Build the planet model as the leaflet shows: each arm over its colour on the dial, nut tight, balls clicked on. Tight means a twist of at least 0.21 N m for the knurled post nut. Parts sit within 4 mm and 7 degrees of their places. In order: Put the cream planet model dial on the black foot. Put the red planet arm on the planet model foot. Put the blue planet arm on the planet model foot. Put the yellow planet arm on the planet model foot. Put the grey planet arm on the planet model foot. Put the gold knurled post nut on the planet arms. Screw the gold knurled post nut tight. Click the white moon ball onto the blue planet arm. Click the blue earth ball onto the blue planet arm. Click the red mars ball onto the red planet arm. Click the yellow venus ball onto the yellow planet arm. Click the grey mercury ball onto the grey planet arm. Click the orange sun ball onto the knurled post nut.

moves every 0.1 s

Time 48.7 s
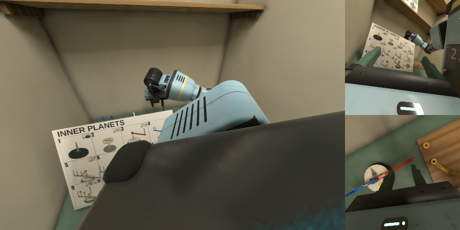C537 R478603405494590542599500513046e551574361 L455597236502471596598483493110e525632161 E420537

R519501504499482500500
R518500504499481500500
R518501504498481499500
R519502504498482499500
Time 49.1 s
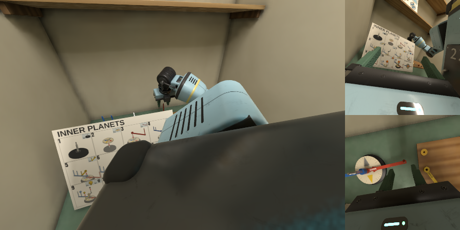C537 R486603407483591538591500541046e560580355 L455597236502471596598483493110e525632161 E420537

R519502503499482500500
R519502503499482500500
R519503503499481499500
R519505503499481499500
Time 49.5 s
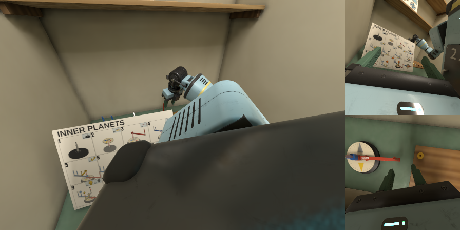C537 R495604409474592531577500564046e566583350 L455597236501471596598483493110e525632161 E420537

R519507503498482499500
R520508503498482499500
R520512503499481500500
R520516503499481500500
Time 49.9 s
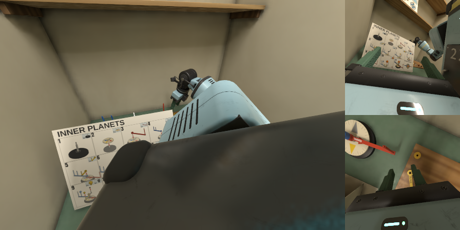C537 R503609410468592521556501583046e570585346 L455597236501471596598483493110e525632161 E420537

R519524502499482499500
R518534502500484499500
R514539501500488499500
R507535500500494500500
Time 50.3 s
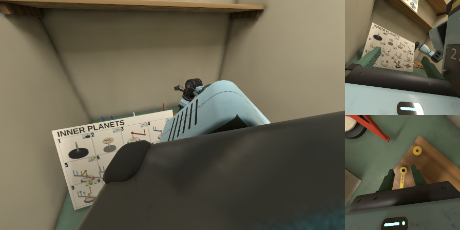C537 R510623411465593514537500593046e573588342 L455597236501471596598483493110e525632161 E420537

R502524500500498500500
R500511500
hold
hold
hold
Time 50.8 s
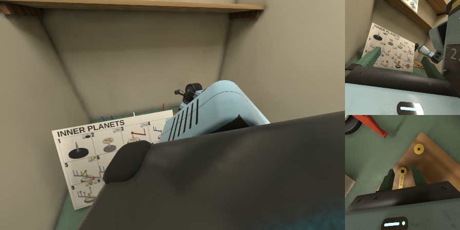C537 R510627411465593514537500593046e573589341 L455597236501471596598483493110e525632161 E420537

hold
R501509497
R501518495
R501520497
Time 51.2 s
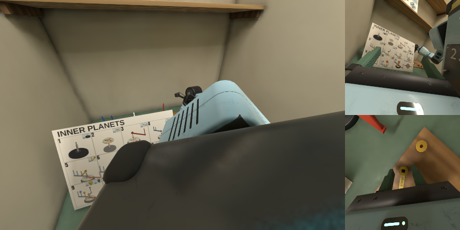C537 R510632410465593514537500593046e574591340 L455597236501471596598483493110e525632161 E420537

R500517500
R500511500
hold
hold
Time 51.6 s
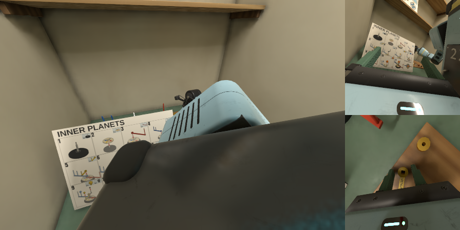C537 R510636410465593514537500593046e573592339 L455597236501471596598483493110e525632161 E420537

R501500500500500500460
R501500500500500500460
R500500500500500500461
hold
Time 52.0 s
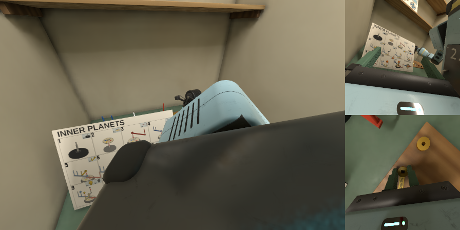C537 R510636410465593514537500593026e573592339 L455597236501471596598483493110e525632161 E420537

R500497500
R500486500
R499473500
R497461500
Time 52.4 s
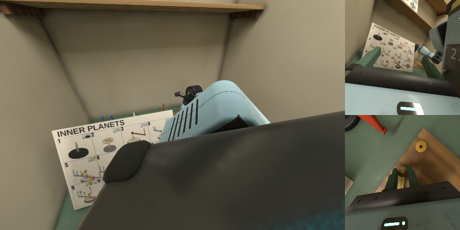C537 R510628410465593514537500593026e574590340 L455597236501471596598483493110e525632161 E420537

R493454499499501500500
R485452497499503500500
R476456495500505500500
R466466492500506500500
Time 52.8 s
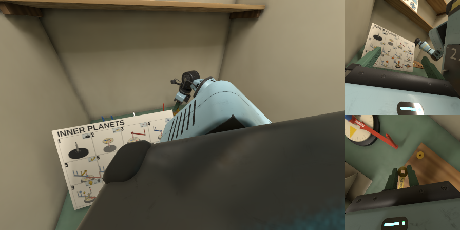C537 R502608408466593515542500591026e572584345 L455597236501471596598483493110e525632161 E420537

R458476489500508500500
R453487488501509500500
R451494487501509500500
R451498487500509500500
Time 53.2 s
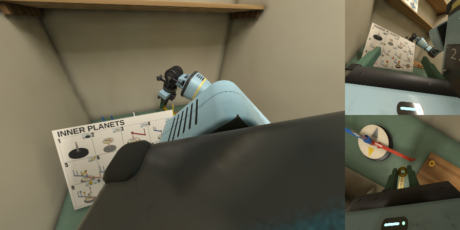C537 R482603402468593520553500585026e564579353 L455597236501471596598482493110e525632161 E420537

R451499487500509500500
R451500487501510501500
R450500487501510501500
R451500487500509500500
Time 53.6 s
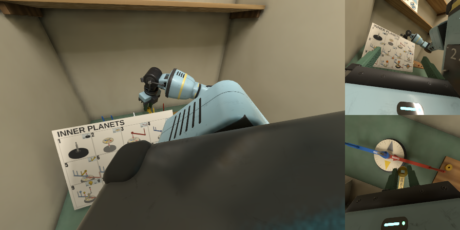C537 R460603396472593524565500576026e551570362 L455597236501471596598483493110e525632161 E420537

R453499487500509500500
R461499489500508501500
R471500492500506501500
R485500496
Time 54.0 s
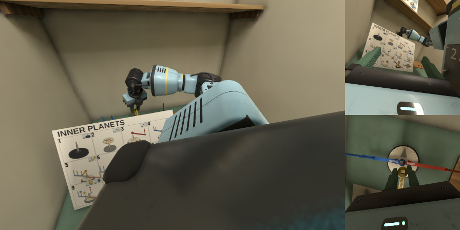C537 R445603392474593527573500569026e537558367 L455597236501471596598482493110e525632161 E420537

hold
R500500500
hold
hold
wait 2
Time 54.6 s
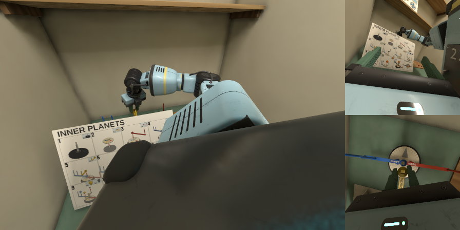C537 R445603392474593527573501569026e536557368 L455597236501471596598482493110e525632161 E420537

R495500507501501500500
R490502514501502500500
R491506511
R496510505
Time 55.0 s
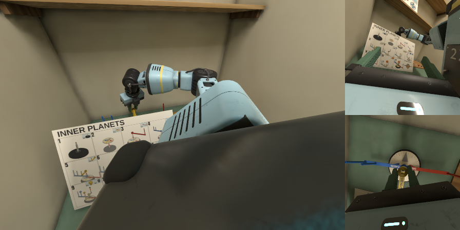C537 R442605395475593528574500567026e532553368 L455597236501471596598482493110e525632161 E420537

R499513501
R500516500
R500519500
R500520500
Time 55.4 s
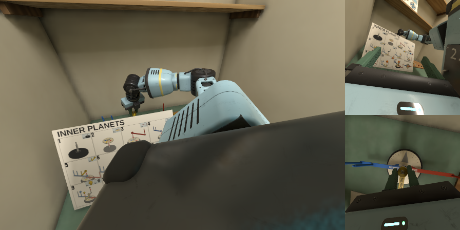C537 R441611396475593528574500567026e531553368 L455597236501471596598483493110e525632161 E420537

R501522500
R501522500
R501514500
hold
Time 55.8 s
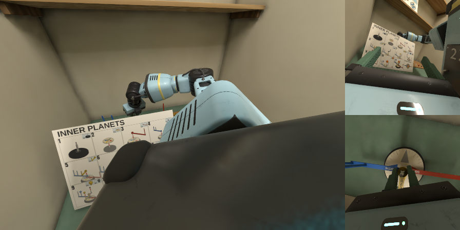C537 R441619396474593528574500567026e530553368 L455597236501471596598482493110e525632161 E420537

hold
R501501500500500499500
hold
hold
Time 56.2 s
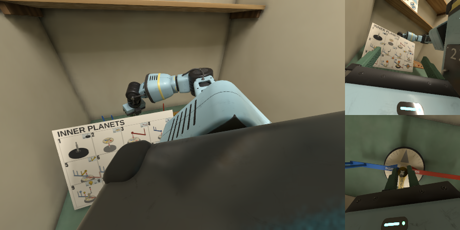C537 R441619396475593528574500567026e530553369 L455597236501471596598482493110e525632161 E420537

R501501500500500500520
hold
hold
hold
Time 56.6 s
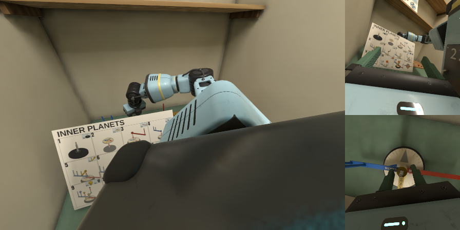C537 R441620396475593528574500567046e530553368 L455597236501471596598483493110e525632161 E420537

R500491499
R501476498
R505463498
R510456499500502500500
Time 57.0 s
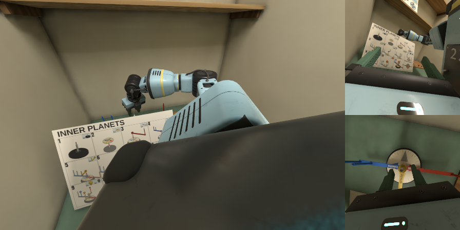C537 R443608395474593528574500567046e533555368 L455597236502471596598483493110e525632161 E420537

R520461504501504500500
R534475514502507501500e526523494
R544488521502509502500
R549496524503510502500
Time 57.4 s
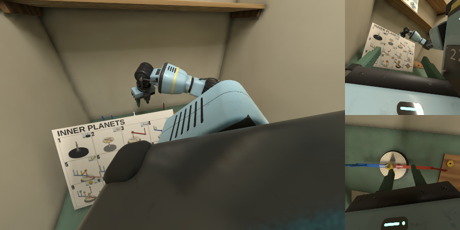C537 R459597401475591533581500559046e544564365 L455596236502471596598483493110e525632161 E420537

R548499524504510502500
R548501524503511501500
R548500524503511501500
R549500524504510501500
